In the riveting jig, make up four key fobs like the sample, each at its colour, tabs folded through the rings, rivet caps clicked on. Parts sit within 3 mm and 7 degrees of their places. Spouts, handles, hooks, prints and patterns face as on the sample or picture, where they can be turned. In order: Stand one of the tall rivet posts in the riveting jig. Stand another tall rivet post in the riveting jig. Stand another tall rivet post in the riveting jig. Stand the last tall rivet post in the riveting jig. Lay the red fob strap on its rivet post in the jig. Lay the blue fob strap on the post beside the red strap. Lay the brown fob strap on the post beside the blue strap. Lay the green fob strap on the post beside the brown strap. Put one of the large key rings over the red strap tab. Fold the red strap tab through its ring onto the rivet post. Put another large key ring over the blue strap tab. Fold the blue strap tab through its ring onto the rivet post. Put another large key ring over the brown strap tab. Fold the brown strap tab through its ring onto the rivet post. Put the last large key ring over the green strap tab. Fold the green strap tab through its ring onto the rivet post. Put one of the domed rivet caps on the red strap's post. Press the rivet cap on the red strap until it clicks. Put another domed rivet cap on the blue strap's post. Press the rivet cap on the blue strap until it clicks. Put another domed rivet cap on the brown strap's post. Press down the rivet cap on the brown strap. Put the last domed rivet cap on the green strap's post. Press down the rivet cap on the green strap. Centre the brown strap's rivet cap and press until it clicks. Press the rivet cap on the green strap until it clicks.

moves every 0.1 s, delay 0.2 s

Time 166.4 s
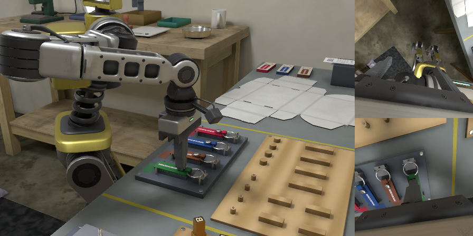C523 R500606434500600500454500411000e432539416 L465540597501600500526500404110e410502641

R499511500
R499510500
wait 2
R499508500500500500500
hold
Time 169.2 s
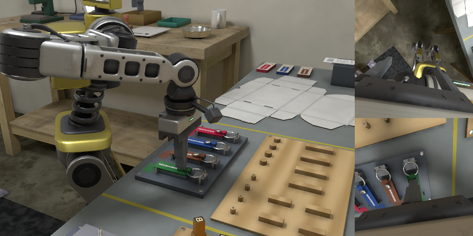C523 R500606434500600499454499411000e432538416 L464540597501600500526500404110e410502641

R497517496
R497518495
hold
hold
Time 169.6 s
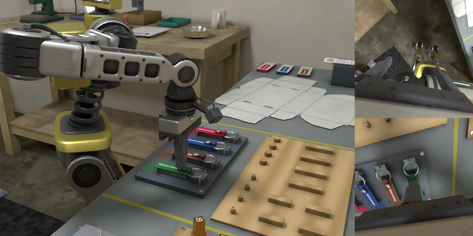C523 R500606434501600500454500411000e431538416 L465541597501600500526500404110e410502641

hold
R498518497
R498516499
R499506499500501502500
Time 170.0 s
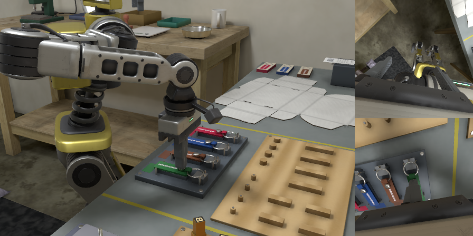C523 R500606434501600501455501411000e431538416 L464541597501600500526500404110e410502641

R499495499499501501500e498502500
R499494499499500500500
R500495501
hold
